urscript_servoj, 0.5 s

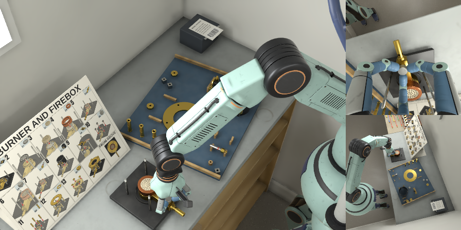R joints -50 42 92 -6 43 9, 346 422 52, 0 0 -100, 70 71 0, 18, tips 0 -18 132, 13 9 131, -15 8 132. Torso joints 308. Base. Camera -48 901 1229, 39 -49 -78, -79 -61 0
servoj([-0.8678, 0.7293, 1.6096, -0.1058, 0.7418, 0.1520])
rq_move(222)
set_thumb([0.000, -0.018, 0.132])
set_index([0.013, 0.009, 0.131])
set_middle([-0.015, 0.008, 0.132])
set_torso([0.308])
set_base([0.000, 0.000, 0.0000])

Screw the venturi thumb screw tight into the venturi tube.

servoj([-0.8668, 0.7290, 1.6097, -0.1013, 0.7423, -0.7157])
rq_move(231)
set_thumb([0.000, -0.014, 0.131])
set_index([0.011, 0.006, 0.130])
set_middle([-0.012, 0.006, 0.131])
set_base([0.000, 0.000, -0.0001])
